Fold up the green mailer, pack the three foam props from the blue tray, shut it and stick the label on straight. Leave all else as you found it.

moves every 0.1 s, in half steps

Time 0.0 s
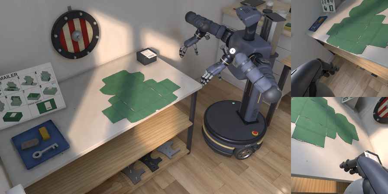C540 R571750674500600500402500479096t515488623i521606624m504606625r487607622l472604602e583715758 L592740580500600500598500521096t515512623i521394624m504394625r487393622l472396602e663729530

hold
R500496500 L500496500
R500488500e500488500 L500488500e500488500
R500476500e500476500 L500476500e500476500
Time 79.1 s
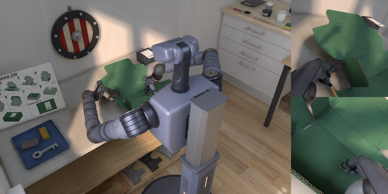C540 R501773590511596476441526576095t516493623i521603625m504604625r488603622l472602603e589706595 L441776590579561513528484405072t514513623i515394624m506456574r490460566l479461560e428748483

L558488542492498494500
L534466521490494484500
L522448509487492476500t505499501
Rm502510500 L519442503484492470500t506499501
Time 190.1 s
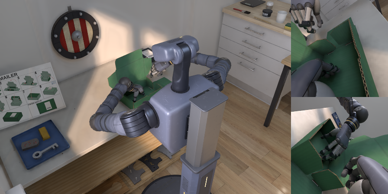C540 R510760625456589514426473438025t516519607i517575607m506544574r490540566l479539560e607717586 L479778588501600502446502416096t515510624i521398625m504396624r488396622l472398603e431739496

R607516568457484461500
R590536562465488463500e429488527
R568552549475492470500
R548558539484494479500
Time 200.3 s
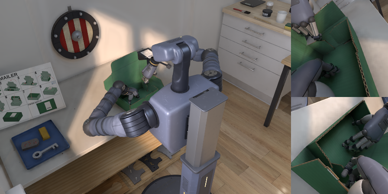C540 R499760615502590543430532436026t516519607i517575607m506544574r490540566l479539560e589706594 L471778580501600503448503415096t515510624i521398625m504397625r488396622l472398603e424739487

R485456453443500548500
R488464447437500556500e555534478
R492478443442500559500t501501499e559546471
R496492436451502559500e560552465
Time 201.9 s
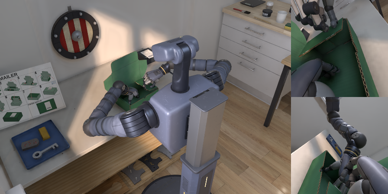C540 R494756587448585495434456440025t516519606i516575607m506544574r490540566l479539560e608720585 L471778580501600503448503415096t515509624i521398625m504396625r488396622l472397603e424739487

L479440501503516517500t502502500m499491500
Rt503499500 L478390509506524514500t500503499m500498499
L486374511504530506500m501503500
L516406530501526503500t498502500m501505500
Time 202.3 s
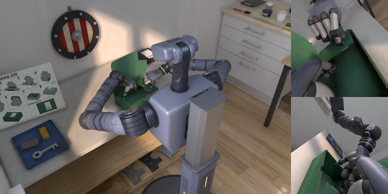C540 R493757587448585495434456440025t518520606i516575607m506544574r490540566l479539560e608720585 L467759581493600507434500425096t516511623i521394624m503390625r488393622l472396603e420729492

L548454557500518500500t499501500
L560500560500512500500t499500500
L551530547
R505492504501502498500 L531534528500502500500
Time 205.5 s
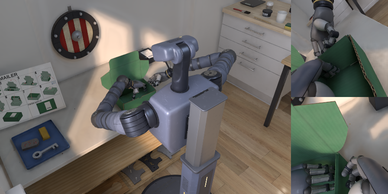C540 R498764604429549449463536586029t516517606i516577608m506544574r490540566l479539560e613704586 L481776595503599516427513433096t515512623i521398625m504396626r488393622l472396603e433738500

Li501493498m500497499
Li501493497m500496499
Rt502498500 Li501493497
R498504499498502499500 Li501493497m500496499
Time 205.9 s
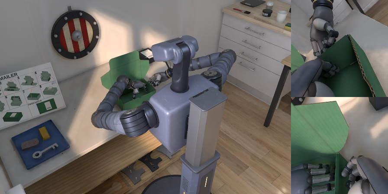C540 R498764604429549449463536586029t516517607i516577607m506544574r490540566l479539560e613704586 L481776595503599516427513433096t515512623i521396624m504395625r488393622l472396603e433738500

R495502496491512496500 Li501493498
R493500492481524493500 Li501494498m500496500
R488498492481526493500t500499500 L505500503i501494497m500497500
R488500492489516495500t499500500 L512500508
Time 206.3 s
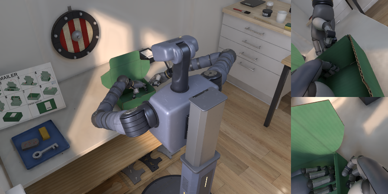C540 R497764604424547455477546586030t518515607i516578606m506544574r490540566l479539560e613703586 L481776595502599516427512433096t515512623i521395624m504393626r488393622l472396603e433738500

R488502492 L521500512i501496498
R488504492t499501500i500499502 L526500515i501499501
R489506490 L528500516i501501501
Ri500499503 L525500512i500501501m501491498
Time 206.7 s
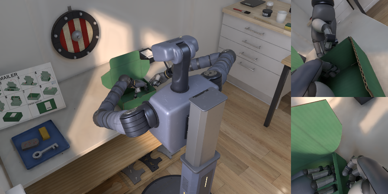C540 R497764604423548457481547586030t516516607i516578605m506544574r490540566l479539560e612704586 L484776598503599516428513432096t515512623i521400626m503402627r488393622l472396603e435738502

R489504490497496501500 L522502511i500497499m501486497
Ri500498504 Li500497499m502483496
Lm502481495
R486504487i500498505 Lm502479495
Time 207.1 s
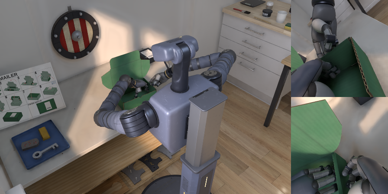C540 R497764605423548458481547586029t516516607i516578606m506544574r490540566l479539560e613704586 L484777598503599516428513432095t515512623i521401626m503403627r488393622l472396603e436738502

Lm503477494
Lm503476493
R486506484501490503500 Li500499500m503474493
R487508485507482504500 L519498507499504502500i500500501m503473492
R487512485513480506500i500498505 L521498508i500501500m504472491
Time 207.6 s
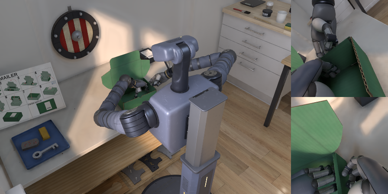C540 R498764605425549456477544587029t516516607i516578607m506544574r490540566l479539560e613703586 L484777598502599516429513431096t515512623i521400626m503402627r488393622l472396603e436738502

R487518485513486506500 Lt501501500i500502500m504471490
R486522482511490505500 L521500508i500497499m504470489
R486524480509492504500 L521502508i500493499m504469489
R483528480505492503500t496500500i500499504 L519502507m504468488
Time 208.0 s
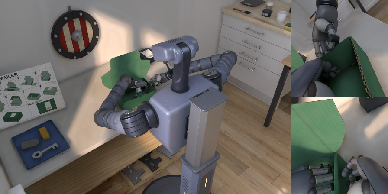C540 R498765605424550458472533590030t521516607i516578608m506544574r490540566l479539560e614706585 L484777598502599516429512431096t515511623i521399626m504401627r488393622l472396603e436738502

R483532480504494502500i500499503 L519504507i500495498m504467487
R483532480502494501500 Lt501503499i500494498m504466487
Rt490502500 Li500493498
Rt488503499 Li500493497
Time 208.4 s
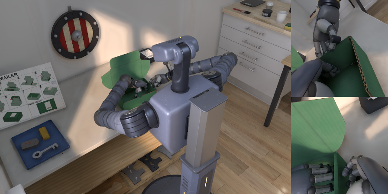C540 R498766605424550460472531591032t523514608i516578607m506544574r490540566l479539560e614708585 L484777598501599515429511431096t515510623i521398625m504398626r488393622l472396603e436738503

Rt487504498 Li500492497m504467487
Rt487502499i499500504 Lt502504499
Rt491504499i500497501m500500499l500500499 Li501491497
Rt493507499i500495500m500500497r500500497l500500497 Lm504468487
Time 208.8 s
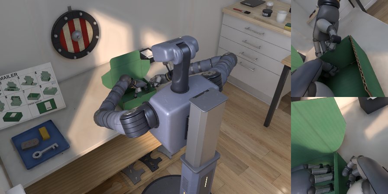C540 R498766605424551460473531591032t523514608i516578605m506544574r490540566l479539560e614708585 L483777598501599515429511431096t515512623i521396625m504396626r488393622l472396603e436738502

Rt494509499i501493501 Li501492497
R487518485494492499500t494509498m501500497r500500497l501500497 Lt501502499i501492497
R485508486482492496500m501500497r500500497l501501497
R486498489470494492500m500500497 Lt501501499i500493497
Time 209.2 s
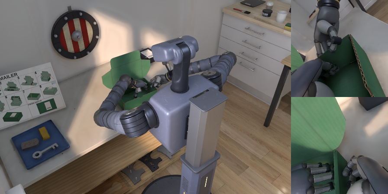C540 R498767605425550457474537589030t521515608i517576602m507544570r490540562l479539556e613706586 L483777598501599515429511431096t516513623i521394624m505394626r488393622l472396603e436738502

R485492490470492492500m500500497r500500497l500500498 Lm503471487
R485494486482486496500t497508498i500495504m500500497r500501497l500500498e480498510
R485498481498482504500e489512504 Lt500502500m503473488
R485506481515482510500t497506498i500494504m500500497r500501498l500501498 Lt499502500
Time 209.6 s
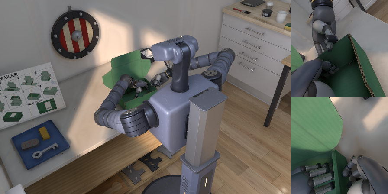C540 R499766605428547449473549583027t520518608i517576602m507544566r490540558l479540553e611703587 L484777598501599515429511431096t516512623i521393623m504393626r488393622l472396603e436737503

R484512479525482512500t496504498i500495504m500500497 Li501495498
R486518480525482512500t494503498i500498505m500501498r499501499 Li501496498m503473488
R486524480522480511500t492502498i499500505m500501500r499502500l500501500 Lm503474488
R486528480522478511500i499502506m500500502r500501501l500500501 Li501498499m504475489
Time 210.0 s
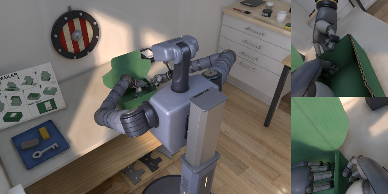C540 R499768605428551452464531588028t528516608i517573601m507544564r490541557l478541552e613704586 L484777598501599514429511430096t515513623i521392623m503392625r488393622l472396603e436737503

R486530480518480509500t488502499m500500503r500500502l500499502 Li501501501
R486528478i499503507m500499504r500499503l501499503 Li500504502m504476490
Rm500500504r500499503l501499503 Li500505502
Rt484503499i499505507m500500503r500499503 Lt500499500i500502501m505477490
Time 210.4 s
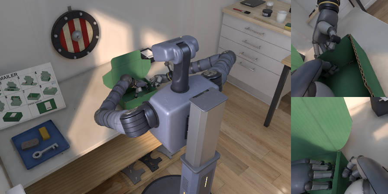C540 R499768606428551453459524588028t532514608i518572600m506544568r490541560l479540555e613705586 L484777598501599514429511430096t515514623i521395624m503392625r488393622l472396603e436737503

Rm500500503r500500503l500500502 Li500499500
Rr500500502l500500502
Rt484505499i499503507 Lm506478491
Rt484506499m500500498r500500498l500500499 Lt500498501
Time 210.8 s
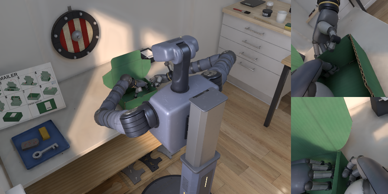C540 R499768606428551453459524588028t532515608i518572600m506544571r490541563l479540557e613705586 L484777598500599514429510430096t515514622i521394624m503392625r488393622l472396603e436737503

Rm500500497r500500497l500500498 Lm506479491
Rt484505499m500500497 Lt500497501
R487526476507488499500t484504499i499504507r500501499l501501498 L517502506503506499500
R487530476514484494500l501500500e481500511 L519502507500506500500m507479492
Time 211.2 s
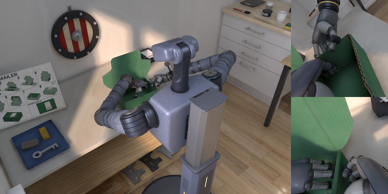C540 R499768606429553453458522588028t533515607i518572600m507544568r490541560l479540555e613705586 L484777598500599514429510430096t515514622i521394624m503392625r488393622l472396603e436737503

R487536476520480490500t483503499m500500501r500500501e480504510 L521504508499508502500t500496501
R488540474523480489500i498505507m500500502r500499502l500499502e484518506 L522506509496508503500m507480492
R488542474519482489500m500500503 L522506509496506505500t500496501
Rr500500502 Lm507480492
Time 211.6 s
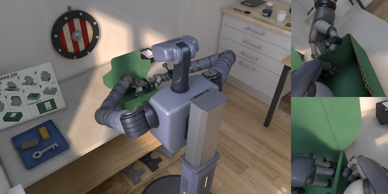C540 R499769606436564457456515588027t536516606i518572599m506544570r490540562l479539557e612705586 L484777598498599513429508430096t515511623i521394624m504393625r488393622l472396603e437736504

Rm500500502l500500501 Lt500496501
Rt480501500 L521506508497508501500m507480493
Rm500500501r500500501
Rl501500501 Lt500496501
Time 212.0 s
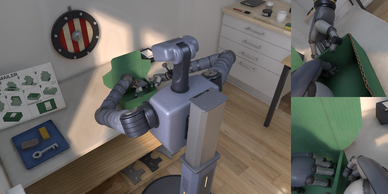C540 R499769606436564457456515588028t535516607i518572599m506544572r490541564l478539557e612705587 L484777598498599513429508430096t515511623i521394624m504394625r488393622l472396603e437736504

Rm500500501
R489540477t481501500 Lt500495501
Rr500500501
hold
Lt500497500m507480493
hold
